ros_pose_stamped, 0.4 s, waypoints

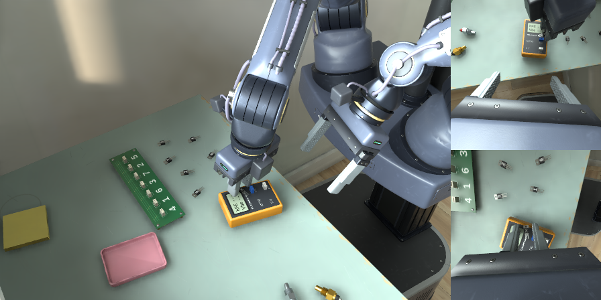R 484 75 844, 4 -17 -98, -97 -26 0, 24. L 356 142 893, 52 -8 -85, -15 -99 0, 96. Camera 774 566 1511, -33 -62 -71, -88 47 -1
right_pose: {position: {x: 0.4843, y: 0.0746, z: 0.8436}, orientation: {x: 0.791, y: -0.606, z: 0.068, w: 0.055}}
right_gripper: {position: 0.0240}
left_pose: {position: {x: 0.3560, y: 0.1418, z: 0.8927}, orientation: {x: 0.958, y: -0.073, z: 0.275, w: 0.023}}
left_gripper: {position: 0.0964}

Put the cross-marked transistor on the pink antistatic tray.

right_pose: {position: {x: 0.4841, y: 0.0747, z: 0.8413}, orientation: {x: 0.791, y: -0.605, z: 0.068, w: 0.055}}
right_gripper: {position: 0.0000}
left_pose: {position: {x: 0.3556, y: 0.1422, z: 0.8929}, orientation: {x: 0.958, y: -0.073, z: 0.276, w: 0.023}}
